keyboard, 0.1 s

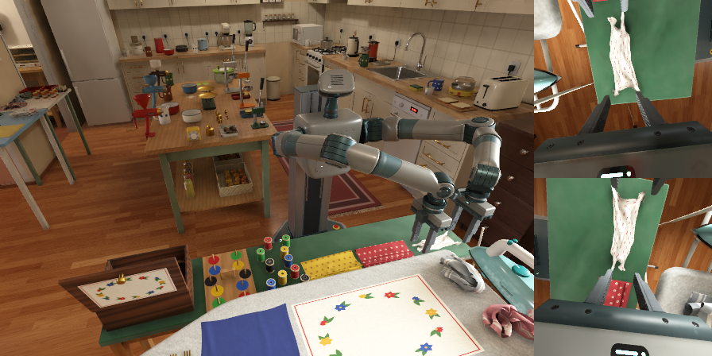R 541 794 769, 1 100 0, 28 -1 -96, 50. L 710 794 821, -1 100 -1, -28 0 96, 60. Base. Camera 1633, -2 54 84, 100 3 0

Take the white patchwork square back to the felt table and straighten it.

R> a1 r1 w3 L> a1 r1 w7
